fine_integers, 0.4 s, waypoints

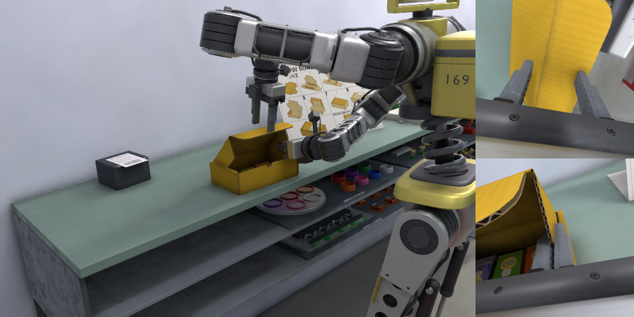R 427 6 84, 94 -27 -18, -29 -96 -5, 2. L 422 98 176, 17 -4 -99, -96 23 -17, 55. Base. Camera -337 1086 487, 62 -72 -31, -77 -64 -7
42704,633,8402,22757,-3784,19043,227,42239,9841,17580,-18697,23846,-2077,5478,0,0,0

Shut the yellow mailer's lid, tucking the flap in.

42808,632,8509,22844,-3856,18936,0,42958,9787,14911,-18600,23846,-2138,5533,-1,5,2
